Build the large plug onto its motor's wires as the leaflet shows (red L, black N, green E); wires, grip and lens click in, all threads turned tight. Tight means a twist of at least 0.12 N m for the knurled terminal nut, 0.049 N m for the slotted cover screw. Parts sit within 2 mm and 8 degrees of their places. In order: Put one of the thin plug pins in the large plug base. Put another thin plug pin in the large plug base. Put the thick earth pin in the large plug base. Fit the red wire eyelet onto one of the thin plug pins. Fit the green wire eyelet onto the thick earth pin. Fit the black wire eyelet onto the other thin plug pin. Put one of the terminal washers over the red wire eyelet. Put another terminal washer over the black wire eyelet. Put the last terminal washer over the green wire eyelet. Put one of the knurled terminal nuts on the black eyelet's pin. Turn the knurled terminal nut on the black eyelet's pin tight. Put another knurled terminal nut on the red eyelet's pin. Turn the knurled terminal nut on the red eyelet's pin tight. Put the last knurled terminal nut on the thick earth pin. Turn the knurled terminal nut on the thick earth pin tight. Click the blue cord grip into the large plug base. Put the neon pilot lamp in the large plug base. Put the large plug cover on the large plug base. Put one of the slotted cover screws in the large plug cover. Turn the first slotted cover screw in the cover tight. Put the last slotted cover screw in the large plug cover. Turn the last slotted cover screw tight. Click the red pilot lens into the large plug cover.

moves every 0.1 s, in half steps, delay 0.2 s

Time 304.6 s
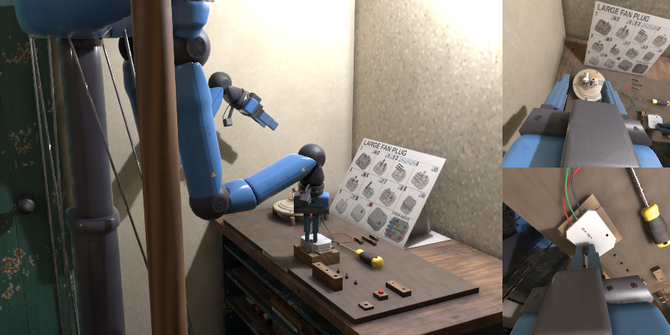C513 R541642621500600500599500511010e475599578 L518577723570564532541500409062e431599676

R500500500500388500500
R501500498501390498500
R501500498501390498500
R500498500498388499500
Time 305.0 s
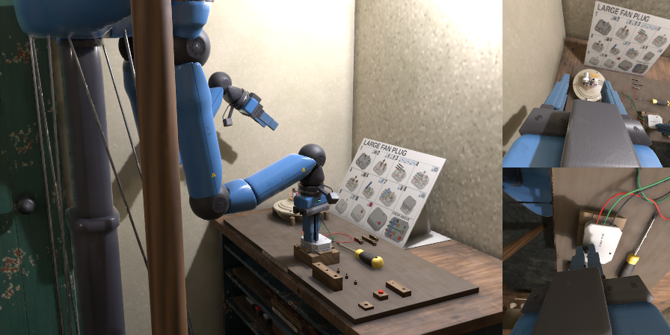C513 R541642621500600500565500576010e475599578 L518577723570564532541500409062e431599676

R500498500498396499490
R500500500500438500500
R500500500500492500500
R500500500500548500500
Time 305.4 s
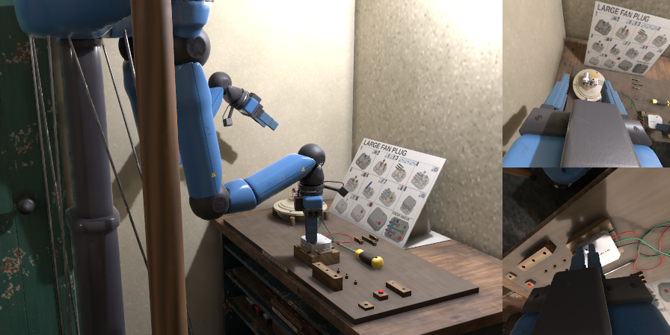C513 R541642620500600500483500599010e475599578 L518577723570564532541500409062e431599676

R500500500500590500500
R498500499502608501500
R499500502500612500500
R499500502500612500500
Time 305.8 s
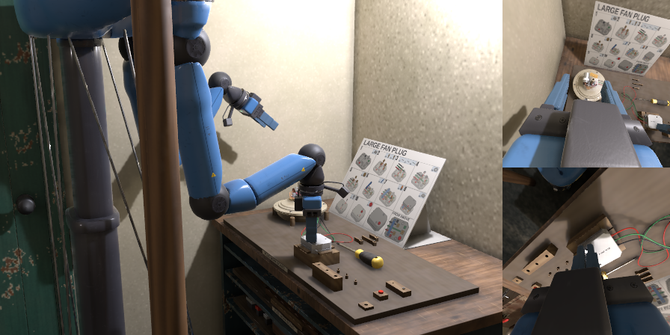C513 R541642620500600500516500599006e475599578 L518577723570564532541500409062e431599676

R499500502500612500500
R499500502500612500500
R499500502500610500500
R499500502500610500500
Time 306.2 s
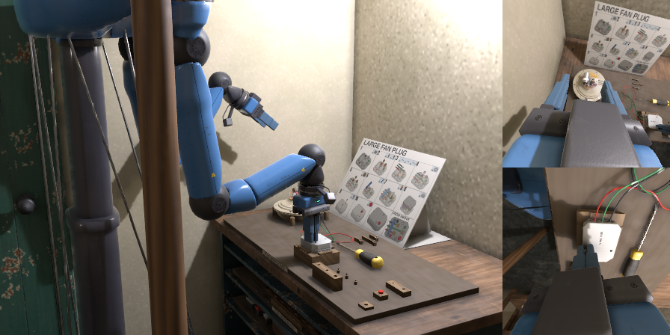C513 R541642620500600500590500543006e475599578 L518577723570564532541500409062e431599676

R501500503501612498500
R501500503501612498500
R501500503503610499500
R501500503502612501500
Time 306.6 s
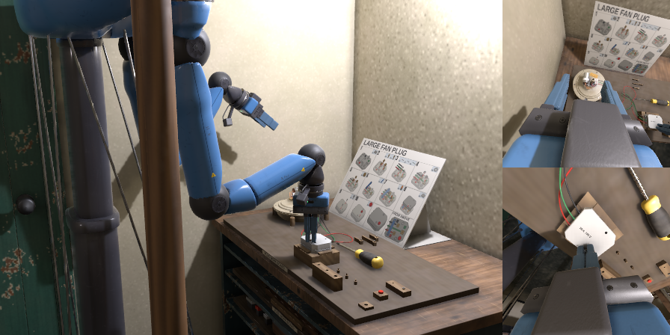C513 R541642620500600499592500460006e475599578 L518577723570564532541500409062e431599676

R501500503502612501500
R501500503500612500500
R502500501500610500500
R502500501501610498500
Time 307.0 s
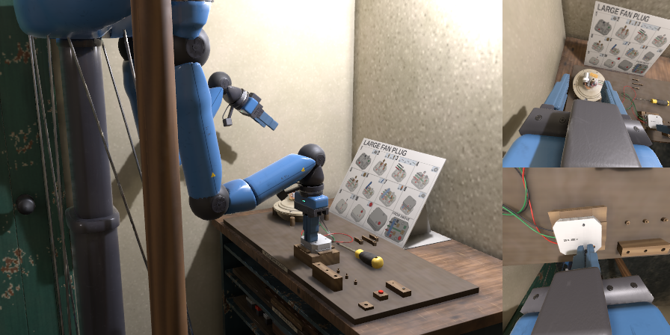C513 R540642620500600500531500405006e475599578 L518577723570564532541500409062e431599676

R502500501501612498500
R502500501500612500500
R502500501500612500500
R502500501501612498500
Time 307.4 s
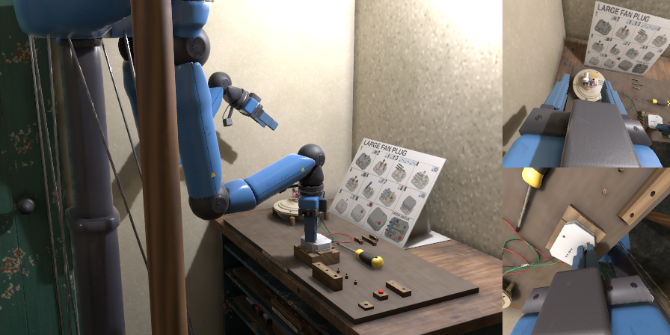C513 R541642620500600500449500414006e475599578 L518577723570564532541500409062e431599676

R500500500501612498500
R500500500500610500500
R500500500500610500500
R500500500500612500500
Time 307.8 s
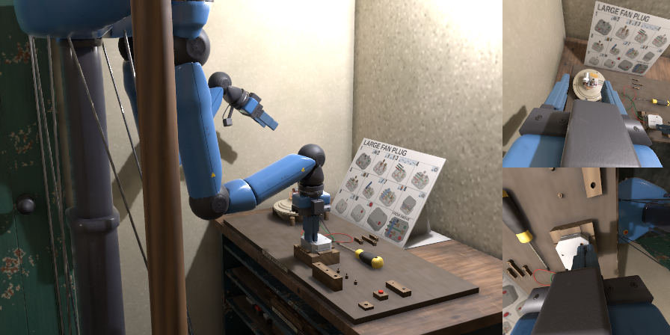C513 R541642621500600500402500482006e475599578 L518577723570564532541500409062e431599676

R500500500500604500500
R500500500500564500500
R500500500500522500500
hold
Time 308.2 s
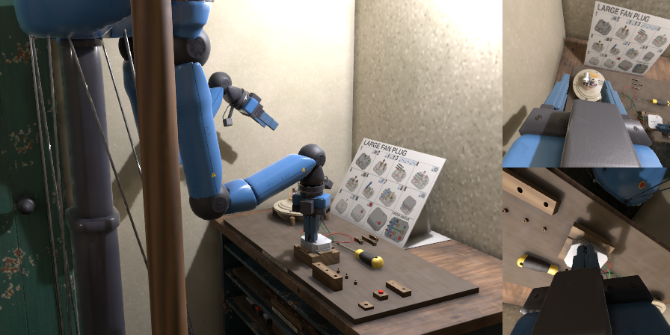C513 R541642621500600500417500556006e475599578 L518577723570564532541500409062e431599676

hold
R500500500500496500510
R500500500500486500505
R500500500500448500500
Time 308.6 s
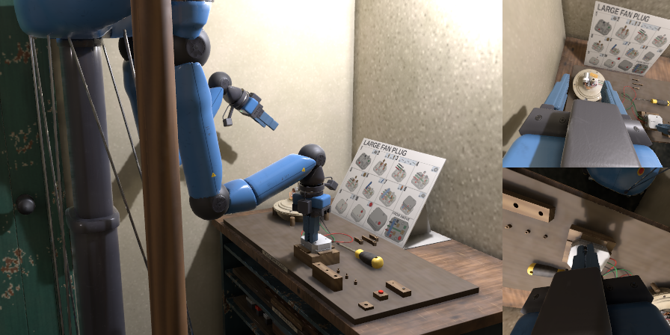C513 R541642621500600500420500560006e475599578 L518577723570564532541500409062e431599676

R500500500500410500500
R500500500500394500500
R498500499500388500500
R498500499500388500500
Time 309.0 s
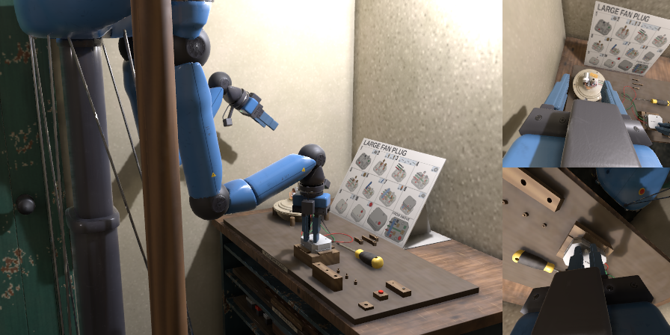C513 R541642621500600500403500526012e475599578 L518577723570564532541500409062e431599676

R500498500500388500500
R500498500500388500500
R500500500500390500500
R500500500500390500500
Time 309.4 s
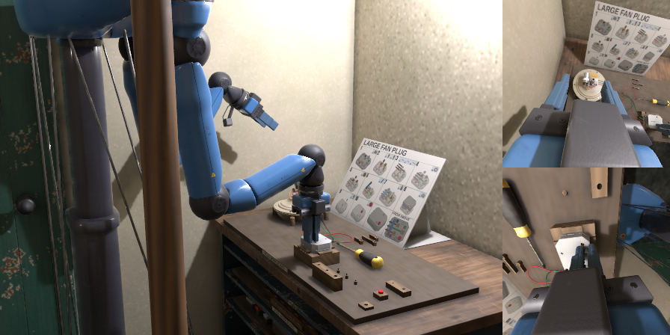C513 R541642621500600500424500435011e475599578 L518577723570564532541500409062e431599676

R500500500500388500500
R500500500500388500500
R498500499500388500500
R498500499500388500500
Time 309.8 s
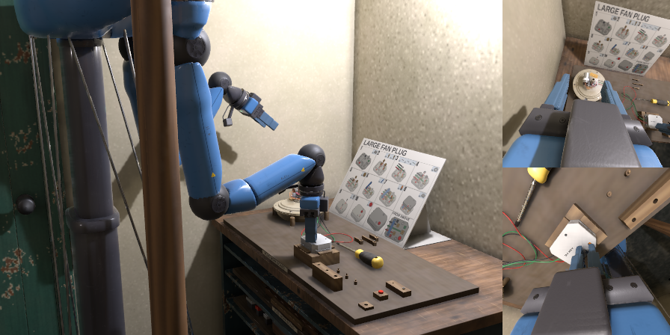C513 R541642621500600500498500400011e475599578 L518577723570564532541500409062e431599676

R500498500500388500500
R500498500498388499500
R500500500498390499500
R500500500500388500500
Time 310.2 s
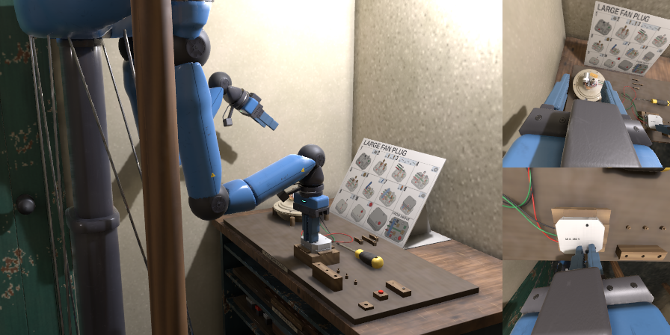C513 R541642621500600500574500433011e475599578 L518577723570564532541500409062e431599676

R500500500500388500500
R500500500500390500500
R500500500500390500500
R501498498500388500500
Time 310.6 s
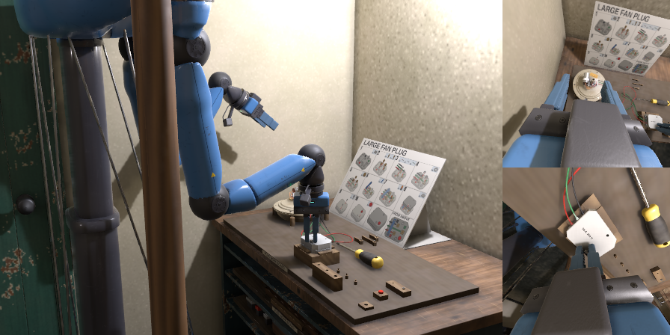C513 R541642621500600500599500511011e475599578 L518577723570564532541500409062e431599676

R500498500500388500500
R500500500500388500500
R500500500500390500500
R500500500500390500500
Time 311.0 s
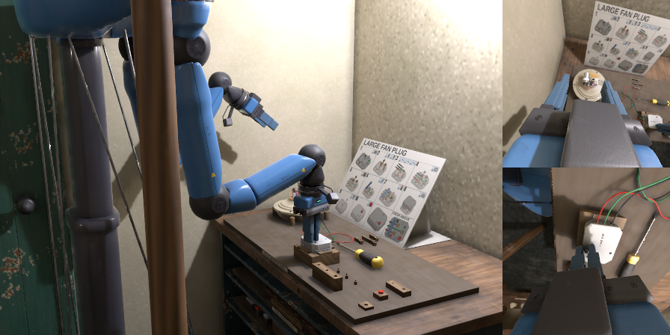C513 R541642621500600500557500582011e475599578 L518577723570564532541500409062e431599676

R498500499501396498489
R498500499501438498500
R500498500500490500500
R500498500500548500500
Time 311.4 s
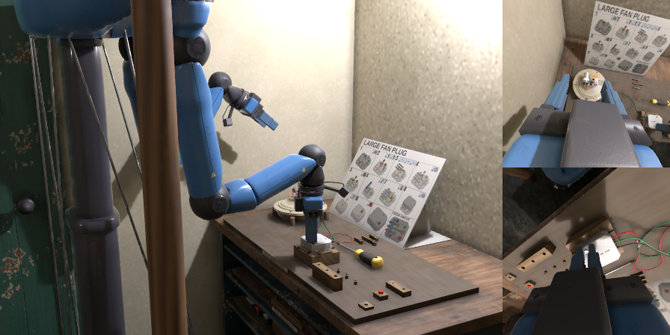C513 R541642621500600500488500599011e475599578 L518578723570564532541500409062e431599676

R500500500500592500500
R500500500500608500500
R500500500500610500500
R500500500500612500500
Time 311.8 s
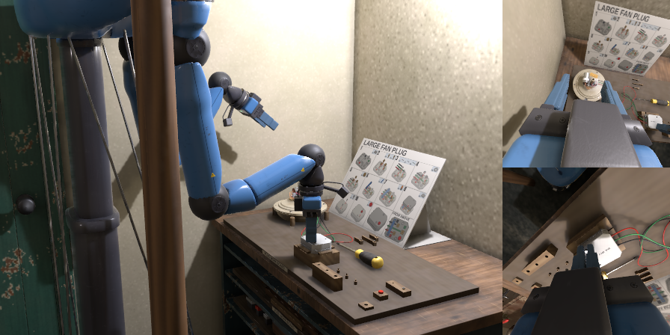C513 R541642620500600500527500596006e475599578 L518577723570564532541500409062e431599676

R500500500500612500500
R499500502500610500500
R499500502500610500500
R499500502502612501500
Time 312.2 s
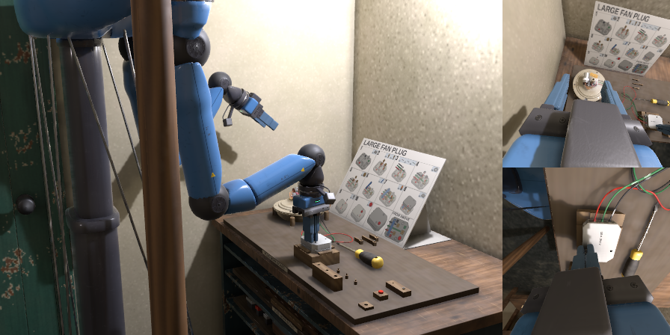C513 R541642620500600500590500543006e475599578 L518577723570564532541500409062e431599676

R499500502502612501500
R500500500500612500500
R500500500500612500500
R502500501500612500500
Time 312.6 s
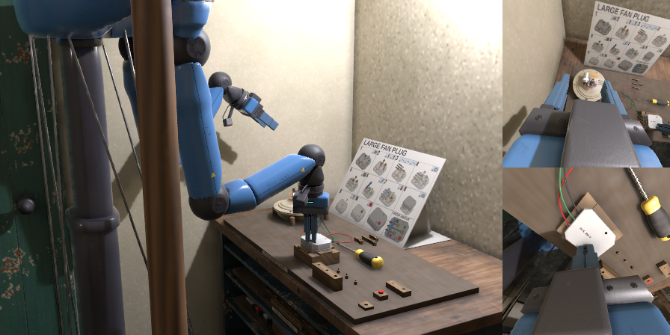C513 R541642620500600500592500461006e475599578 L518577723570564532541500409062e431599676

R502500501500612500500
R499500502500612500500
R499500502501610498500
R502500501501610498500
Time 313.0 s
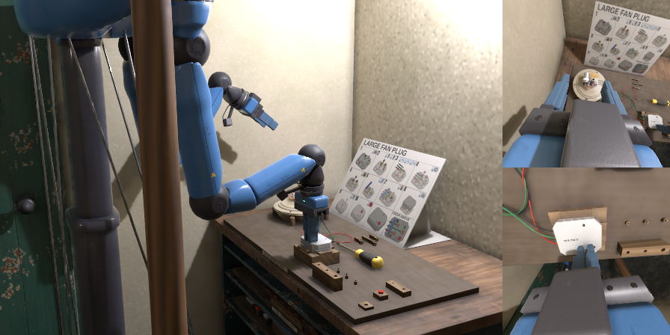C513 R541642620500600500531500405006e475599578 L518577723570564532541500409062e431599676

R502500501502610501500
R500500500502612501500
R500500500500612500500
R500500500500612500500
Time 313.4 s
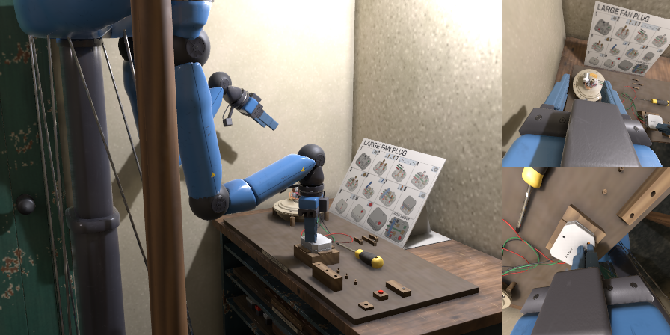C513 R541642620500600500449500414006e475599578 L518577723570564532541500409062e431599676

R500500500500612500500
R500500500500612500500
R500500500500610500500
R500500500500610500500
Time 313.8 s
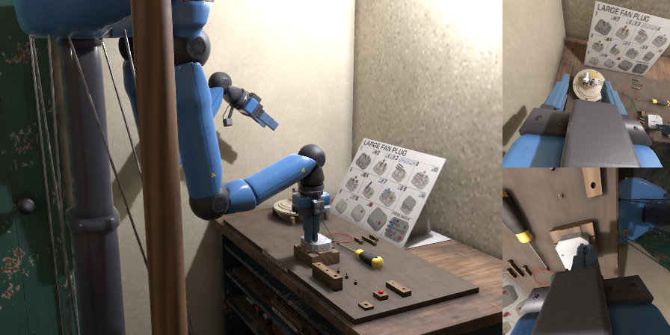C513 R541642621500600500404500472006e475599578 L518577723570564532541500409062e431599676

R500500500500604500500
R500500500500564500500
R500500500500522500500
hold
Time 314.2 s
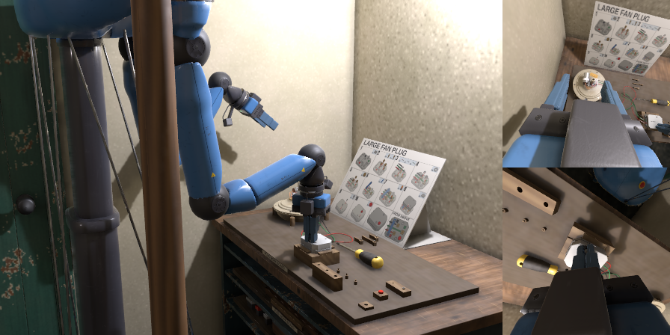C513 R541642621500600500417500556006e475599578 L518577723570564532541500409062e431599676

hold
R500500500500498500510
R500500500500488500504
R500500500500448500500
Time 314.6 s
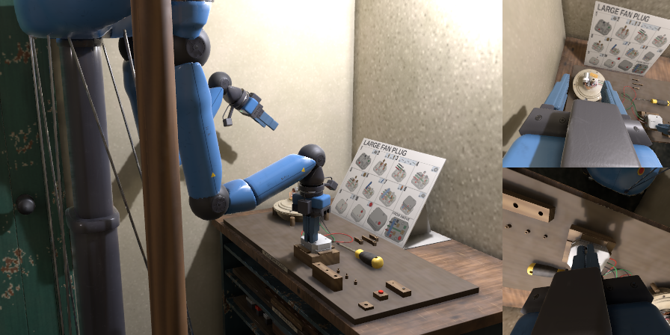C513 R541642621500600500419500559006e475599578 L518577723570564532541500409062e431599676

R500500500500408500500
R500500500500392500500
R500500500500390500500
R500500500500388500500
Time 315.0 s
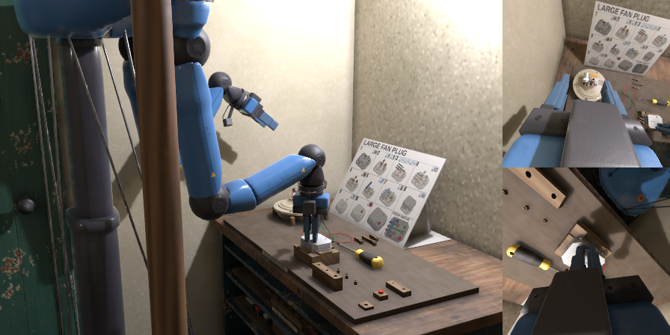C513 R541642621500600500400500505010e475599578 L518578723570564532541500409062e431599676

R500500500500388500500
R498500499500388500500
R498500499500388500500
R500498500500388500500
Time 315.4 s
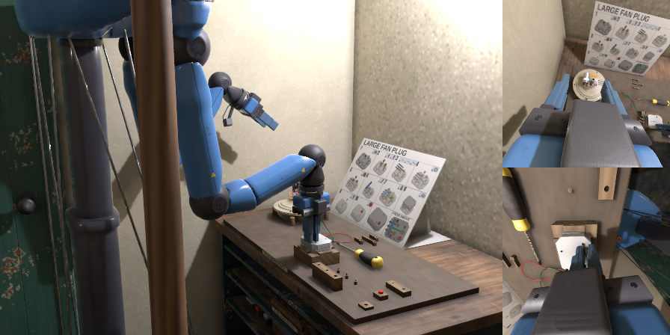C513 R541643621500600500423500436010e475599578 L518577723570564532541500409062e431599676

R500498500500390500500
R500500500500390500500
R500500500500388500500
R500500500500388500500
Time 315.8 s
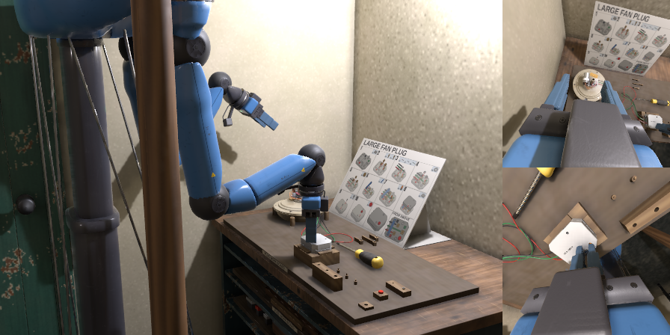C513 R541642621500600500498500400010e475599578 L518577723570564532541500409062e431599676

R500500500500388500500
R500500500500390500500
R500498500500390500500
R500498500500388500500
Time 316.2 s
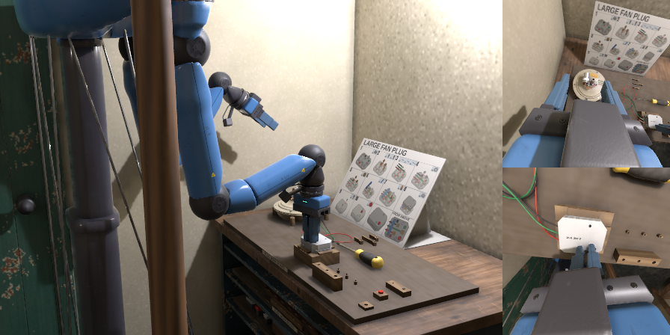C513 R541643621500600500581500441010e475599578 L518577723570564532541500409062e431599676

R500500500500388500500
R498500499500388500500
R498500499501388498500
R500500500501388498500
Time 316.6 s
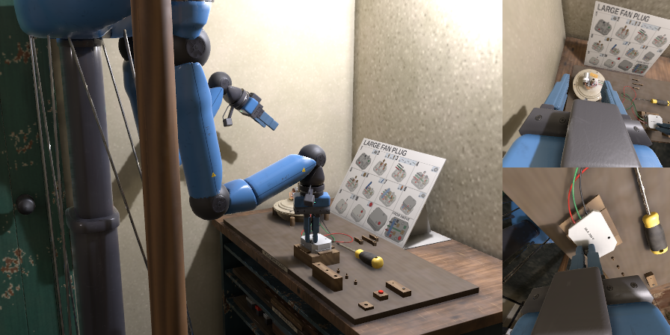C513 R541642621500600500599500511010e475599578 L518577723570564532541500409062e431599676

R500500500500390500500
R500498500498390499500
R500500500500388500500
R500500500500388500500
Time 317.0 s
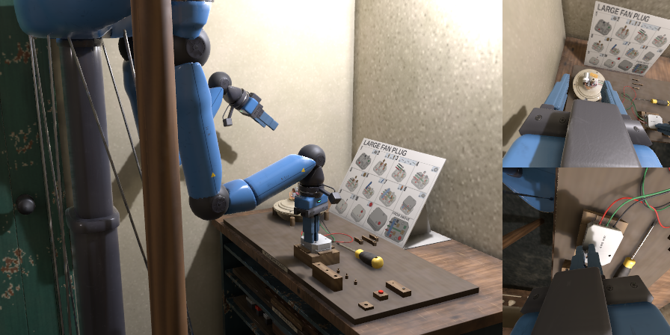C513 R541642621500600500548500588010e475599578 L518577723570564532541500409062e431599676

R501500498500396500490
R500498500500438500500
R500498500500492500500
R500500500500548500500
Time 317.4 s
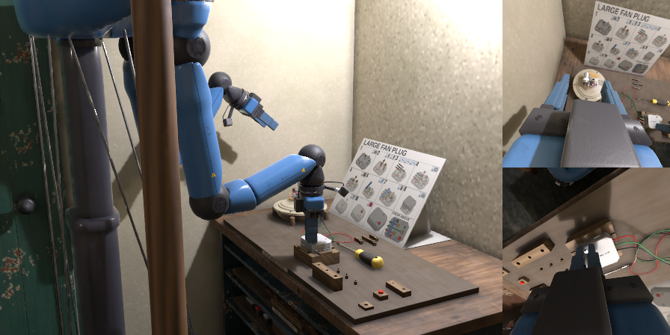C513 R541642621500600500481500598010e475599578 L518577723570564532541500409062e431599676

R498500499500590500500
R498500499500608500500
R500500500500612500500
R499500502500612500500
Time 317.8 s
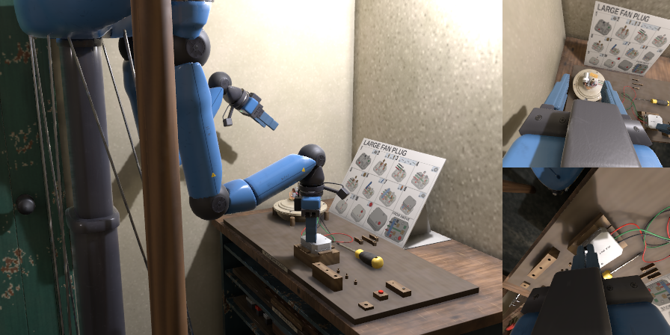C513 R541642620500600500537500593006e475599578 L518577723570564532541500409062e431599676

R499500502500612500500
R499500502500610500500
R499500502500610500500
R499500502500612500500
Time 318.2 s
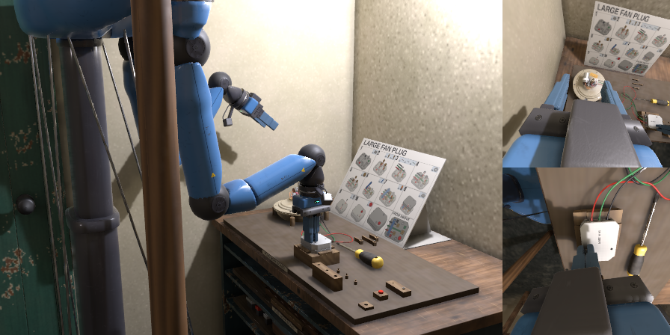C513 R541642620500600500594500534006e475599578 L518577723570564532541500409062e431599676

R501500503500612500500
R501500503501612498500
R501500503501612498500
R501500503502610501500
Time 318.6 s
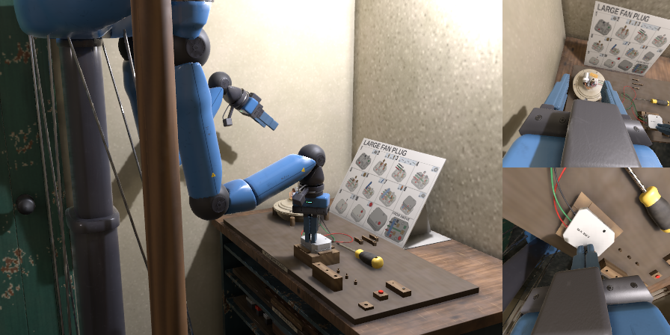C513 R541642620500600500587500451006e475599578 L518577723570564532541500409062e431599676

R501500503502610501500
R502500501500612500500
R502500501500612500500
R502500501501612498500
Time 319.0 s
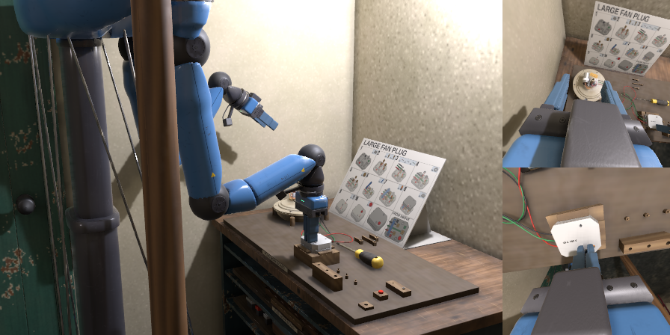C513 R541642620500600500531500405006e475599578 L518577723570564532541500409062e431599676

R502500501501612498500
R502500501500612500500
R502500501500610500500
R500500500501610498500
